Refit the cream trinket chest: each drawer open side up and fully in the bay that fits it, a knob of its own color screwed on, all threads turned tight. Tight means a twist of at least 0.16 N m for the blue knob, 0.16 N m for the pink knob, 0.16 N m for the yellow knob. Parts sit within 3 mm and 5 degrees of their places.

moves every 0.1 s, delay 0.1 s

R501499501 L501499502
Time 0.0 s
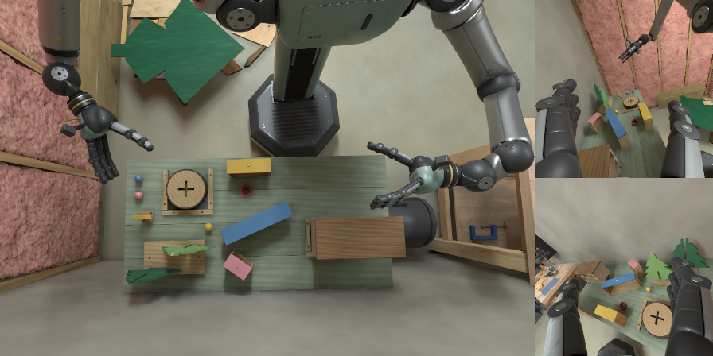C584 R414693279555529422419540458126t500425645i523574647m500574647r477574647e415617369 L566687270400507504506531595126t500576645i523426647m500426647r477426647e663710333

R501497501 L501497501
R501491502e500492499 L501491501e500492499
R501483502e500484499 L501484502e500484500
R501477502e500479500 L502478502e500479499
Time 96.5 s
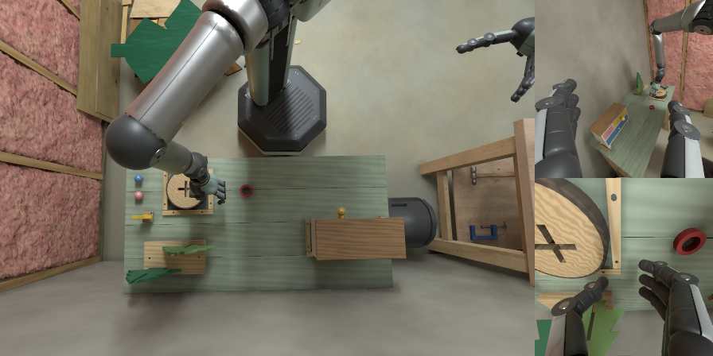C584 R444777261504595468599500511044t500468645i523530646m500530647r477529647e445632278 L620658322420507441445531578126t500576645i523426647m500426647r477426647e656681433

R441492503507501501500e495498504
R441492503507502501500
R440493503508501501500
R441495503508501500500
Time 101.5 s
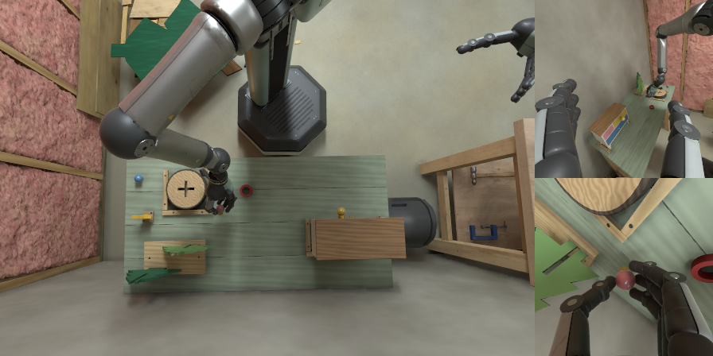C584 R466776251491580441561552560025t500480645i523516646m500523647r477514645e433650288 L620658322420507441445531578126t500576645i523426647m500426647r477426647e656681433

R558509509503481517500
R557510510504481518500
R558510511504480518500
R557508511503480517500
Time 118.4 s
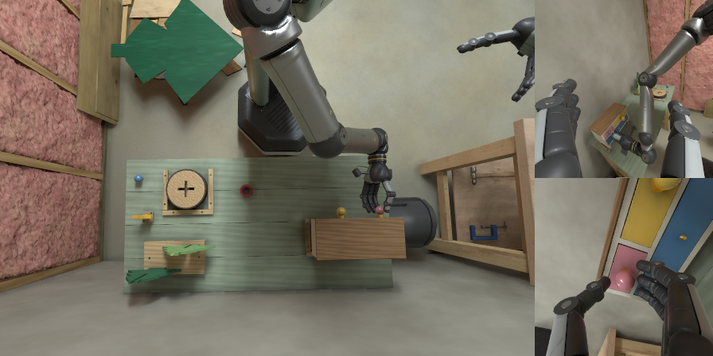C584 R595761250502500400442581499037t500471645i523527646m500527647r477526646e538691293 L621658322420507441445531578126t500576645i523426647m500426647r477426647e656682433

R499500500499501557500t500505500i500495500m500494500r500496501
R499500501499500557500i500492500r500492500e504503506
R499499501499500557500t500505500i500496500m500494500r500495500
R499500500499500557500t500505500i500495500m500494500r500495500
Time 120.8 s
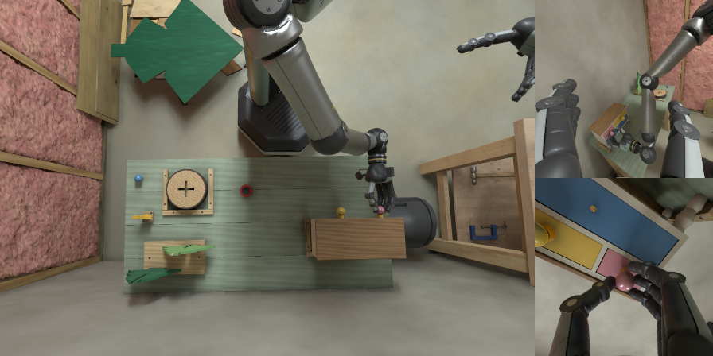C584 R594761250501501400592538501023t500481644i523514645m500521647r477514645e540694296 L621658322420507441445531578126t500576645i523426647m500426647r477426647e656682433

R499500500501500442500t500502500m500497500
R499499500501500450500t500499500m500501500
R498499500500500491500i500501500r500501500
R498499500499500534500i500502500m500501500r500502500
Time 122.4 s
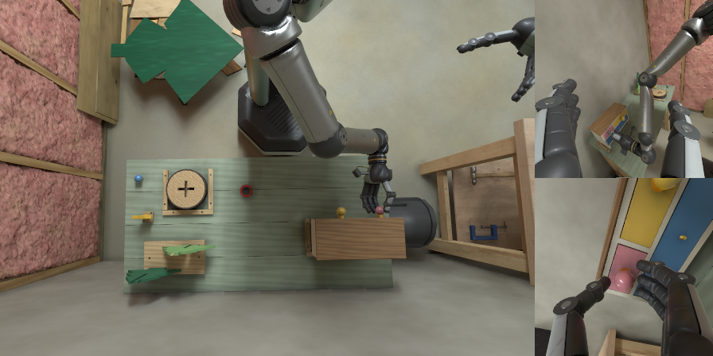C584 R595761250501501400451587500038t500472645i523526646m500528646r477526646e538691292 L621658322420507441445531578126t500576645i523426647m500426647r477426647e656682433

R499500500499500558500
R499500501499500556500t500501500i500499500m500499500r500499500e504503506
R499499501499500557500t500504500i500495500m500495500r500496500
R498499500499501557500t500508500m500492500r500492500
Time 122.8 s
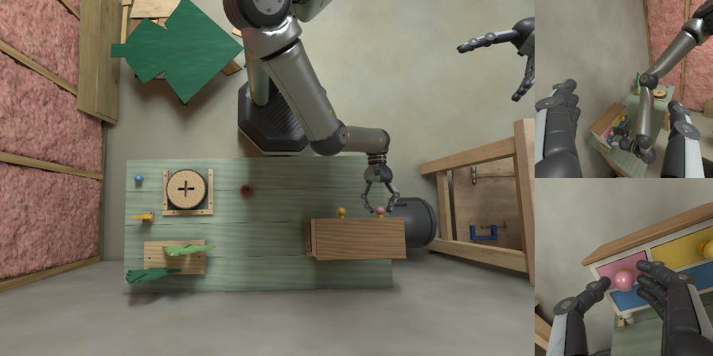C584 R595761250502501400402518498037t500472645i523526646m500527646r477526646e539692294 L621658322420507441445531578126t500576645i523426647m500426647r477426647e656682433

R498500500499501556500t500504500i500495500m500495500r500496500
R498500501499500554500t500504500i500495500m500495500r500496500
R499499501500500532500t500501500i500495500m500501500r500496500
R499499500500500511500t500502500i500500499m500498499r500500501
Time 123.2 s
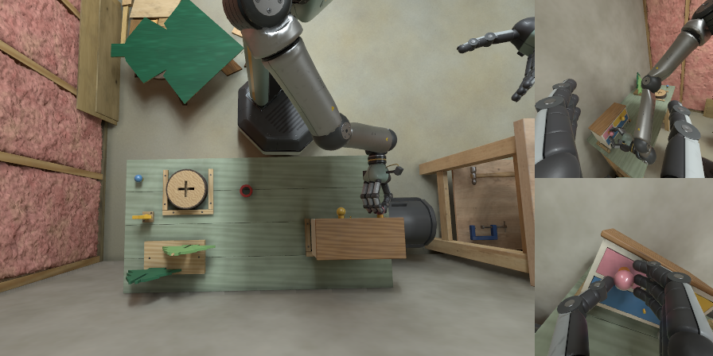C584 R595762250502501400422438498027t500477645i523521646m500522647r477520646e542694299 L621658322420507441445531578126t500576645i523426647m500426647r477426647e656682433

Rt500505499i500500499m500496499r500499500
Rt500508497i500499499m500494498r500498499
R499498500500500495500t500508497
R499498500500501475500t500508498i500497500m500493499r500497499
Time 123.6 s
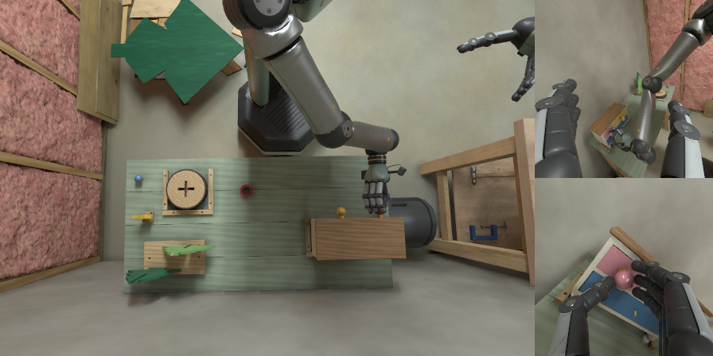C584 R595762250502501400428431498025t500479644i523519645m500522647r477518646e542694299 L621658322420507441445531578126t500576645i523426647m500426647r477426647e656682433

R499498499501501454500m500492498
R498498499501500444500i500498500
R498498499500500441500i500498500m500490498r500498500
R498498499500500441500
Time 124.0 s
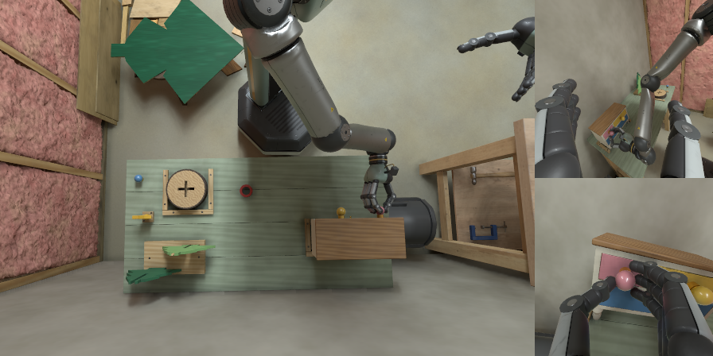C584 R595761250501501400400491499024t500481644i523516645m500523647r477516645e539693295 L621658322420507441445531578126t500576645i523426647m500426647r477426647e656682433

R498499499501500442500t500507498
R498499500501499442500
R498499499500500442500
R498499499500500442500i500499500m500489497r500499500
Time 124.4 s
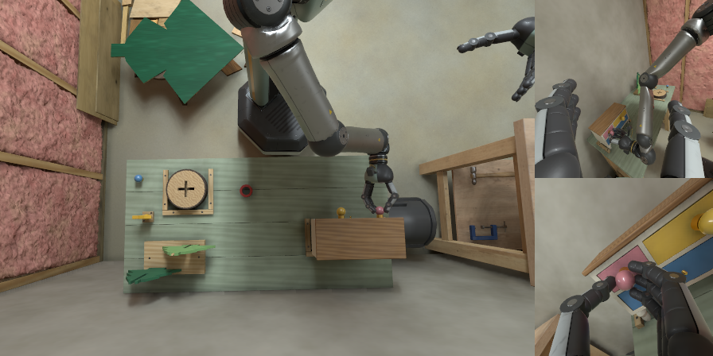C584 R595761250501501400430572500024t500481644i523515645m500522647r477514645e538691293 L621658322420507441445531578126t500576645i523426647m500426647r477426647e656682433

R498499499501500443500
R498499499501499442500
R498499499500500442500
R498500499500500442500
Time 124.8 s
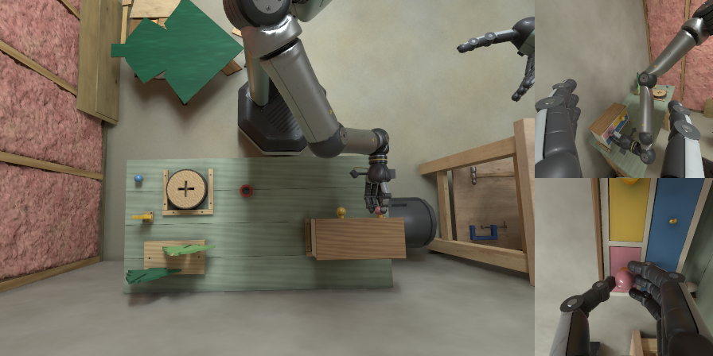C584 R595761250501501400510600501024t500481644i523514645m500522647r477514645e538691292 L621658322420507441445531578126t500576645i523426647m500426647r477426647e656682433

R498500500501500442500
R499500500501500443500e503507510
R499500499500500442500
R499500499500499443500
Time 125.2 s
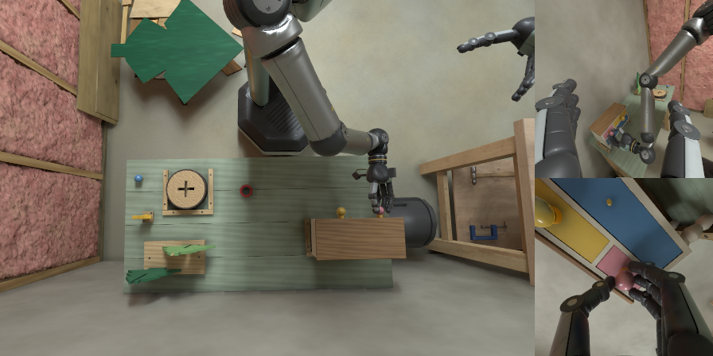C584 R594761250500501400576565501024t500480644i523514645m500522647r477514645e539692294 L621658322420507441445531578126t500576645i523426647m500426647r477426647e656682433

R499500500500499443500t500506498m500492498
R499500500500500443500t500502500m500497500
R499500501501500450500t500499500m500501500
R499499501500500491500i500501500r500501500
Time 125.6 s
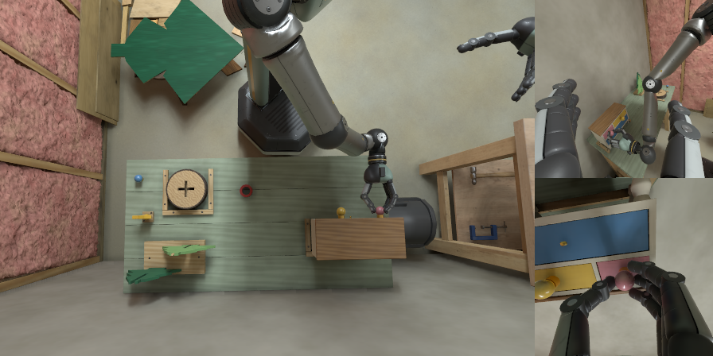C584 R594762250501501400599483501024t500480645i523514645m500522647r477514645e540696300 L621658322420507441445531578126t500576645i523426647m500426647r477426647e656682433

R498499500499500534500t500499500i500502500m500501500r500502500
R498499500499500554500m500501500
R498498500500500558500t500497500i500504500m500503500r500504500
R499498501500500559500t500493500i500509501m500507500r500510501
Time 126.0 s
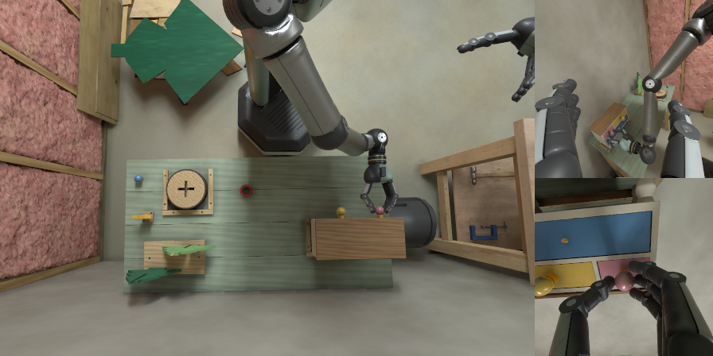C584 R594762250501500400599510501028t500478645i523515645m500523647r477515645e540695298 L621658322420507441445531578126t500576645i523426647m500426647r477426647e656682433

R499498500499500558500t500493500i500510501m500505500r500510501
R499499501499500558500t500495500m500502499r500508501
R499499500500500557500t500498500m500499499r500505500
R499499500500501556500i500502500r500503500
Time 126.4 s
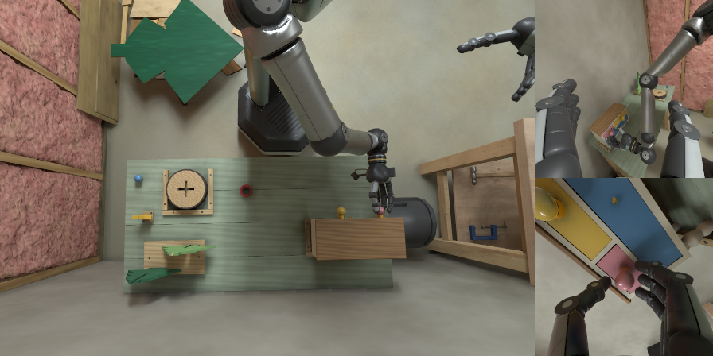C584 R595761250501500400545589501039t500471645i523525646m500528647r477525646e538691293 L621658322420507441445531578126t500576645i523426647m500426647r477426647e656682433

R499498500499501558500
R499499501499500558500i500501500
R499499500500500557500
R499500500500500557500
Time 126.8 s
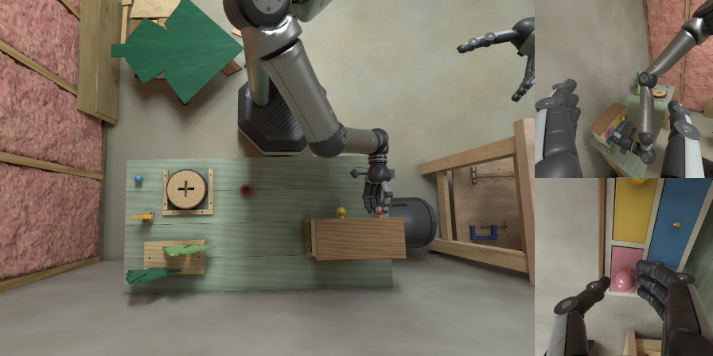C584 R595761250501501400461592500038t500471645i523526646m500527647r477527646e538691293 L621658322420507441445531578126t500576645i523426647m500426647r477426647e656682433

R499500500499500557500t500502500i500499500m500498500r500499500
R499500501499500556500t500505500i500495500m500495500r500495500e503503505
R499499500499501558500t500505500i500492500m500492500r500492500
R499499500499500558500t500505500i500496500m500495500r500496500
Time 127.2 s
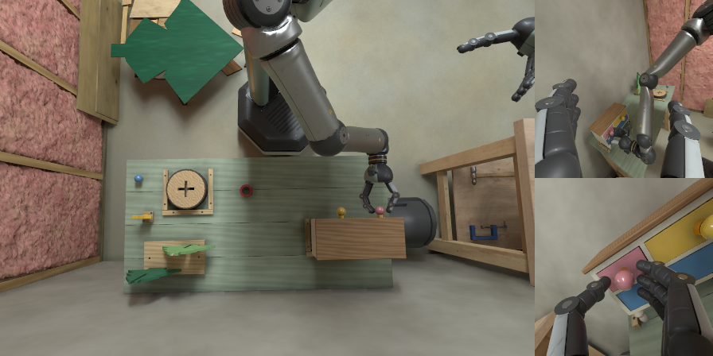C584 R595761250501501400405530499033t500474645i523524646m500525647r477525646e539692294 L621658322420507441445531578126t500576645i523426647m500426647r477426647e656682433

R498500501500500557500t500505500i500496500m500495500r500496500
R498499501500500557500t500505500i500496500m500500499r500496500
R499499501499500549500t500502499i500499500m500498499r500499500
R499499500499500509500t500505498i500499499m500497499r500499499
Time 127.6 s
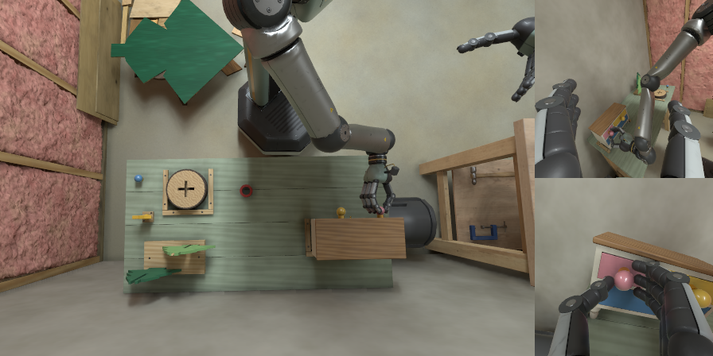C584 R595761250501501400415447498026t500478645i523519646m500522647r477519646e541694298 L621658322420507441445531578126t500576645i523426647m500426647r477426647e656682433

R499499500500501466500t500508497i500498499m500493499r500498499
R498498500501500445500
R498498499501500441500i500497499m500492498r500497499
R498499500501500442500t500506498i500497500m500491498r500497500
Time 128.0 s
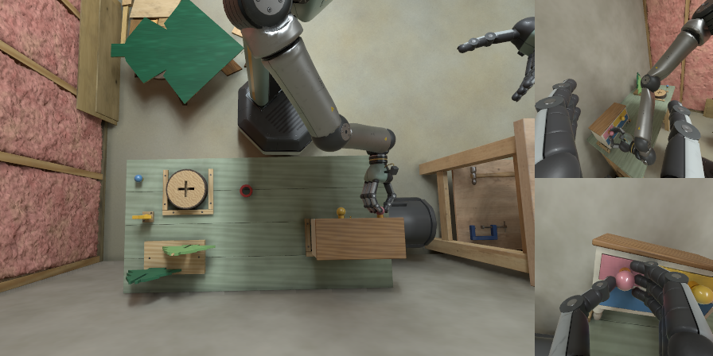C584 R595761250501501400400493499023t500481644i523517646m500522647r477518645e539693295 L621658322420507441445531578126t500576645i523426647m500426647r477426647e656682433

R498499500500500443500t500506498
R498499500500500443500
R498499500501499443500t500507498i500499500r500499500
R498499500501499442500i500499500m500491498
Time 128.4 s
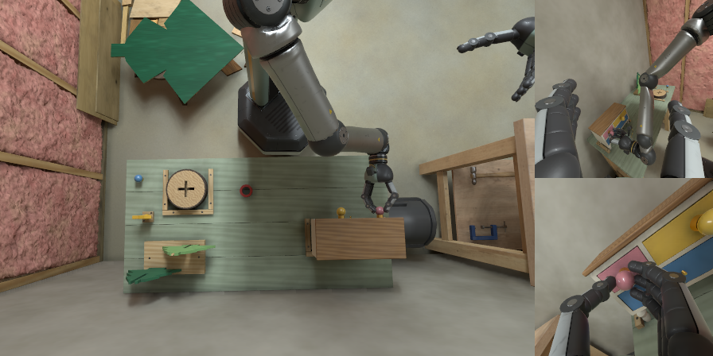C584 R595761250500501400430571500023t500481644i523515646m500522647r477515645e538691293 L621658322420507441445531578126t500576645i523426647m500426647r477426647e656682433

R498499500501500442500r500499500
R499499500500500443500
R499499500500500442500
R499499500500500441500
